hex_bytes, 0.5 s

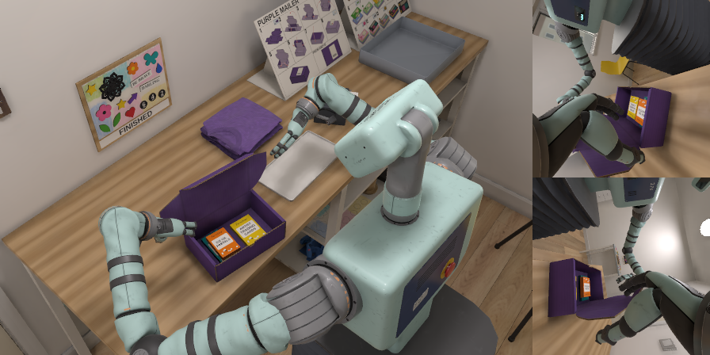R 38 969 1018, -61 78 -14, -24 -35 -91, 71, tips 13 -2 105, 18 81 105, 4 81 105. L -218 1014 752, -4 91 42, -97 7 -25, 64, tips 12 -1 104, 18 -77 105, 3 -77 106. Base. Camera 1974, 0 73 68, 100 0 0

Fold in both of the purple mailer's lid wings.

80C762883AFE8B55B41DD8008008008008008008008008005B6A4A7418A967A9D935C800800800800800800800800800800800800
